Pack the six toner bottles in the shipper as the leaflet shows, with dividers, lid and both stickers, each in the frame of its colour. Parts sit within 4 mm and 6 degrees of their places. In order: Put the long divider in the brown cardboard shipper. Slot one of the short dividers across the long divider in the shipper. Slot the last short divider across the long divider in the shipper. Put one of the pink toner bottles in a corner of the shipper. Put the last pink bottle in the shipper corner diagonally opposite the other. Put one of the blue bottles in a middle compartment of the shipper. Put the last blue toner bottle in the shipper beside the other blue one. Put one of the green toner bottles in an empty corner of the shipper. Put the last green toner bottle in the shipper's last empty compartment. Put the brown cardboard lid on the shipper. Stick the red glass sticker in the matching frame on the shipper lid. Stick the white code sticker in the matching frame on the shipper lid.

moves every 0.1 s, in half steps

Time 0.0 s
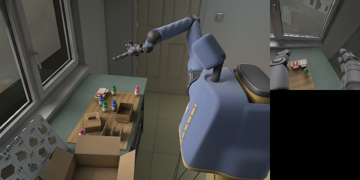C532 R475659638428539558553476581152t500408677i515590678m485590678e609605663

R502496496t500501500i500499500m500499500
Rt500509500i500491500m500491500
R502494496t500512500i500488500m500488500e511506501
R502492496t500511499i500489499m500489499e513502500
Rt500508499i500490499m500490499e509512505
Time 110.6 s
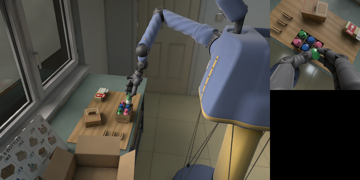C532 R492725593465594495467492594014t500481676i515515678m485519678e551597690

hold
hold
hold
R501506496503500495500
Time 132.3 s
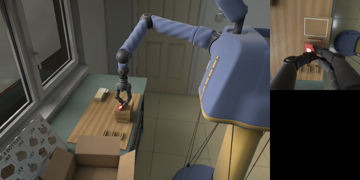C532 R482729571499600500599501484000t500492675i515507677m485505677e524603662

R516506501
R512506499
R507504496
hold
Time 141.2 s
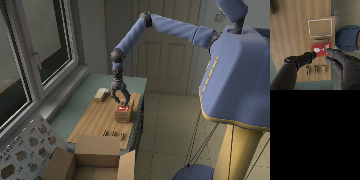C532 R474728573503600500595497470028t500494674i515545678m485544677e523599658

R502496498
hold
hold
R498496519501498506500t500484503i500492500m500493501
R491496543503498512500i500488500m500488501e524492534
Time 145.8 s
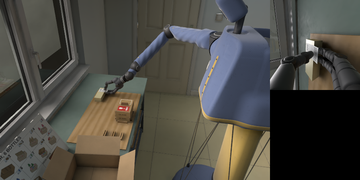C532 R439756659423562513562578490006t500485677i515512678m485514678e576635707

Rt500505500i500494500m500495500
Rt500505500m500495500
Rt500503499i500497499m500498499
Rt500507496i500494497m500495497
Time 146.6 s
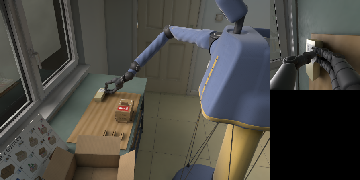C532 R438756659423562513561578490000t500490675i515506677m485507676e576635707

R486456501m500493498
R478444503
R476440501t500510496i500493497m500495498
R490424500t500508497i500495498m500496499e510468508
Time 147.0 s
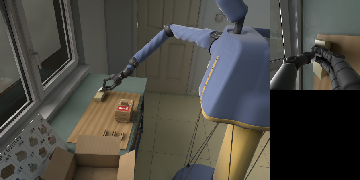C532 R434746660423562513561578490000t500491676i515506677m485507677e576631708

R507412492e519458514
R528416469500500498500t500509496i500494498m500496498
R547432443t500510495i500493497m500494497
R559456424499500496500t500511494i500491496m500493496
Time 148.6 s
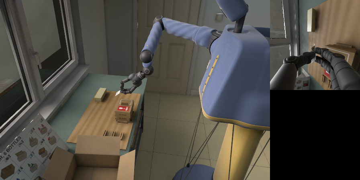C532 R480720598430570510569571488000t500491675i515506677m485507677e550615691

R535538455500502492500e447520454
R521530473500502490500e470514476
R511524485499500486500t500510495i500493497m500495498
R505516497497500478500t500508497i500494498m500496499
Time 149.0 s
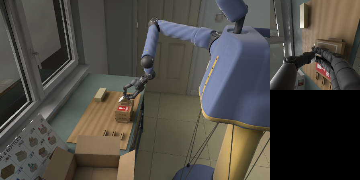C532 R485728592435576510574566487000t500491675i515506677m485507677e542617684

R502500498496500474500t500508496
R500496498495500468500t500510495i500492497m500494498
R499496496495500466500t500511494i500491496m500493497
R500496498495500468500t500512494m500492497
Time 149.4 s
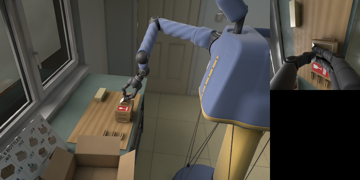C532 R485729592451587508585550486000t500491676i515506677m485507677e543613685

R500496498496500472500
R500496498495500477500e502490502
R498496498495500478500t500508497i500494498m500496499
R496496499497500476500
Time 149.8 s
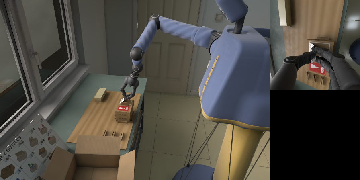C532 R485729592469595505594532484000t500491675i515506677m485507677e543610684

R496496499496500470500t500508496m500496498
R496496499495500468500e487490486
R495496497496500470500t500509495i500493496m500494497e481476480
R497496497497500476500t500510495i500492496e481472478
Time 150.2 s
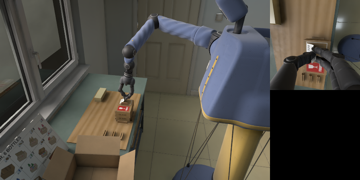C532 R484729592493600501598507484000t500491676i515506677m485508677e539607680

R500496498499500484500t500511495e486480483
R500496498498500492500m500494498
Rt500508497i500494498m500496499
hold
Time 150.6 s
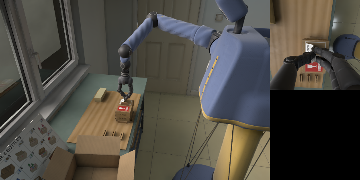C532 R484728592500600499599500484000t500491676i515506677m485508677e537604678

Rm500495498
hold
hold
R507500496500504500500
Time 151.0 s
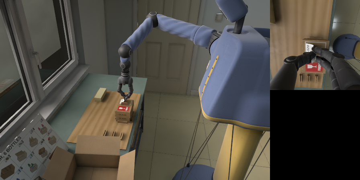C532 R484728592500600499599500484000t500491676i515506678m485508677e537604678

R511504496500510500500
R511508496
R511508496500504500500
R507504496
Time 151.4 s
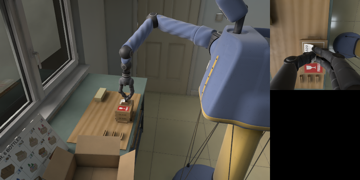C532 R486730592500600499598499479000t500491676i515506678m485508677e538606679

hold
hold
hold
hold
R500502502502496502500
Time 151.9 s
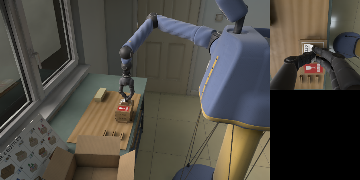C532 R486731592500600499598499478000t500491676i515506678m485508677e538606679

R499506504502494502500
R500508502500496500500
R506510499
R508510498e500506500
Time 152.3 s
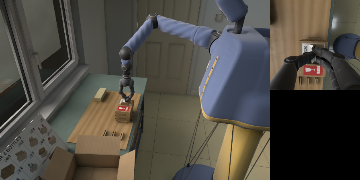C532 R486733593500600499598500481000t500491676i515506678m485508677e538607679

R507510496
R505510495500500498500
R503510497499500496500
R500506500498500492500
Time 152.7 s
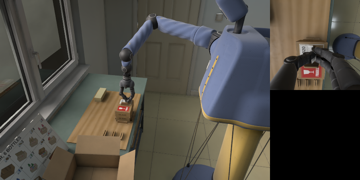C532 R487735592501600499598499481000t500491676i515506678m485508677e537608678

R500504498499500488500
R500502498499500486500
R500502498499500488500t500508496i500493497
R498502498499500486500t500509495i500491496m500493497e484496481
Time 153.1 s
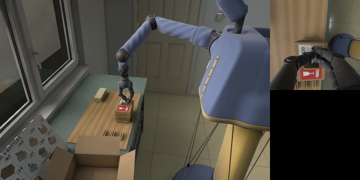C532 R487736593510600498598490481000t500492676i515507678m485508678e535609676

R498502498497500484500t500510495i500490495m500491496e480488474
R498504498497500486500t500508496i500490495m500492496e483488477
R500506498500500490500t500509496i500489495m500490496e483492477
R502506498501500494500t500507497i500490495m500491496
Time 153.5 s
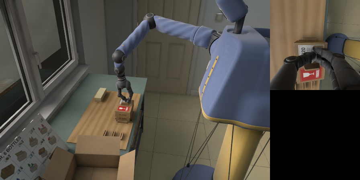C532 R486737593520598496596480482000t500493674i515508678m485509678e531605671

Rt500508497i500488495m500490496
Rt500508496i500488494m500489495
hold
hold
Rt500501499i500505499m500505499
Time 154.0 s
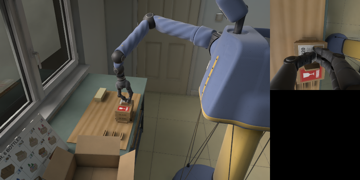C532 R486737593521598496596478481000t500494674i515508678m485509678e531605670

hold
Rm500505499
Ri500505499m500505499
Rt500499501i500505499m500505499
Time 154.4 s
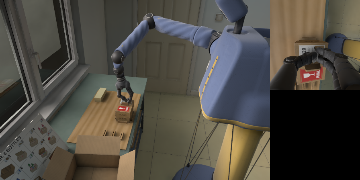C532 R486738593521598496596478481000t500495672i515512677m485515677e530605670

Ri500505499m500505499
Ri500506500m500506500
hold
hold
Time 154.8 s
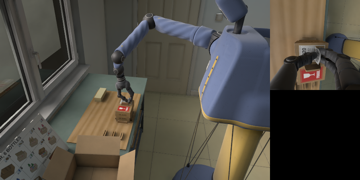C532 R486738593521598496596478481002t500496672i515519677m485522676e530605670

hold
hold
Ri500510502m500510502
Ri500511503
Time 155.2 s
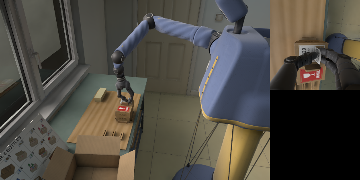C532 R486738593521598496596478481003t500496672i515520677m485523677e530605670

Ri500511503m500510502
Ri500511502m500508500
Rm500508500
Rm500508500
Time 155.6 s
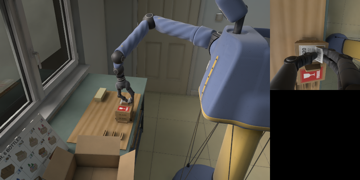C532 R486738593521598496596478482012t500497672i515528680m485535678e530605670

Ri500506499m500507500
hold
hold
hold
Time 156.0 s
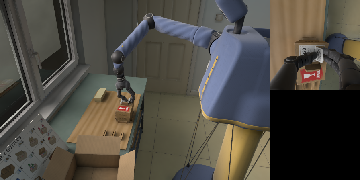C532 R486738593521598496596478482017t500497672i515529679m485543678e530605670

Ri500509501
Ri500510501
Ri500511502
Ri500508500
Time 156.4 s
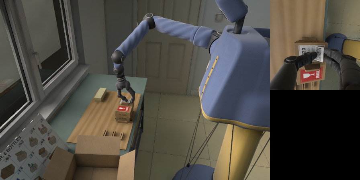C532 R486738593521598496596478481022t500496672i515538680m485543678e530605670

hold
Ri500502499
hold
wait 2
R500488498501500504500
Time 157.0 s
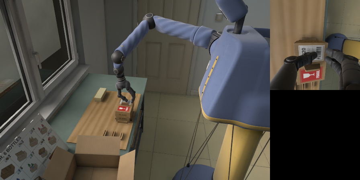C532 R486738593522598496596478481024t500496672i515542679m485543678e530605670

R494478499502500510500
R488480501501500516500i500501500
R486490501502500520500i500502499m500501500
R486498501502500520500
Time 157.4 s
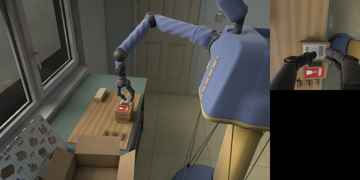C532 R483735593511599498598489481026t500495673i515543679m485543678e533603673

R488502501504498518500
R494510499e503502505
R498516498501500504500i500501500
R500512498
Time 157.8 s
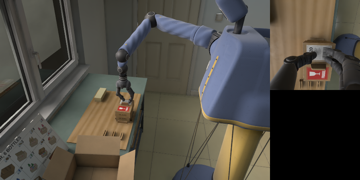C532 R481737594503600499598497482027t500494673i515544678m485544678e534604674

R502502498m500501500
R502494498i500501500
R500486498
R494484499
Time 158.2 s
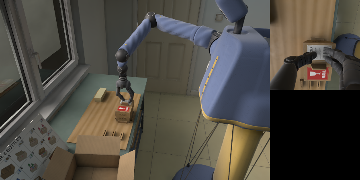C532 R481736594503600499598497482028t500494673i515545678m485545678e534603674

R489488498
R485498499
R486504501
R492510500
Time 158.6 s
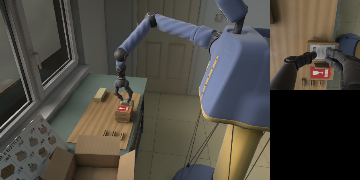C532 R478736594503600499598497482028t500494673i515545678m485545678e533603673

R500512498
Ri500499500
hold
R503494497
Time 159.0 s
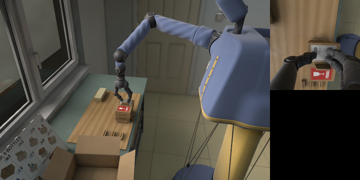C532 R477737594503600499598496482028t500494673i515545678m485544678e533604673

R502482498i500499501m500500501
R502468498
R503458497e507476505
R503462497i500500499
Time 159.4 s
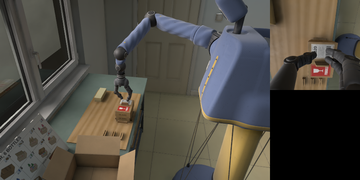C532 R478732594503600499598497482027t500494673i515544679m485545679e534601674

R502472498m500500499
R500486498
R500492498i500501500
hold
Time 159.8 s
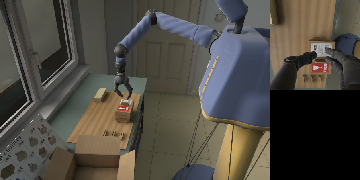C532 R477728594503600499598497482027t500494673i515544678m485544678e534599674

hold
R512484487501496506500t500469503i500492500m500492500
R521470475501490512500t500461503i500501500m500500501
R531458465501486516500t500457502i500510500m500510500
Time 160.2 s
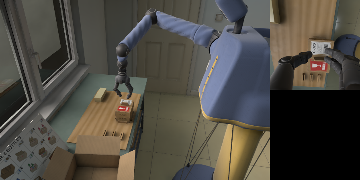C532 R479727593500600500599500484039t500480676i515541678m485542678e536597675

R536454459502484520500t500466500i500520500m500520500
R534456458502484520500t500479500i500516500
R531462463501484516500e509476502
R522470471501488512500
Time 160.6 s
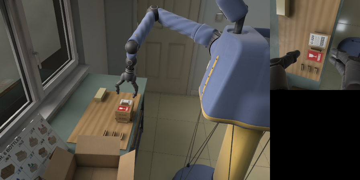C532 R485717584486599500599514496096t500440677i515559678m485559678e538591675

R516476480502492510500
R510488490501496504500
R505496495
hold
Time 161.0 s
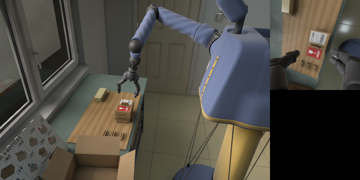C532 R488714581480598500598520501099t500438677i515560678m485560678e538589675

hold
hold
hold
hold
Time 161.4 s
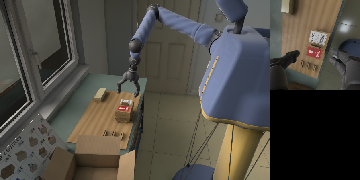C532 R488714581480598500598520501099t500438677i515560678m485560678e538589675

hold
hold
hold
hold
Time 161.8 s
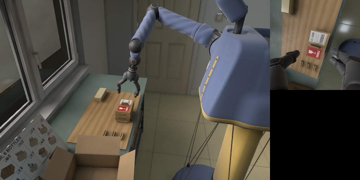C532 R488714581480598500598520501099t500438677i515560678m485560678e538589675

done
